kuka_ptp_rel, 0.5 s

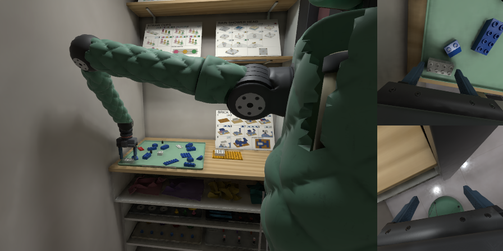R joints 60 39 -99 143 -146 98 -76, 423 -61 24, 34 0 -94, 0 -100 0, 110. L joints 29 108 -72 94 108 -48 -7, 371 921 37, 0 -1 -100, 20 -98 1, 75. Torso joints 758. Base. Camera -505 241 472, 92 31 -22, 32 -95 0

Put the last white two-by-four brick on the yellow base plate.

R: PTP_REL {A1 0.00, A2 0.05, A3 -0.01, A4 0.05, A5 -0.03, A6 -0.01, A7 0.00}
L: PTP_REL {A1 -0.16, A2 -0.40, A3 -0.23, A4 -0.19, A5 -0.19, A6 0.44, A7 0.12}
L: GRIP(79.5)
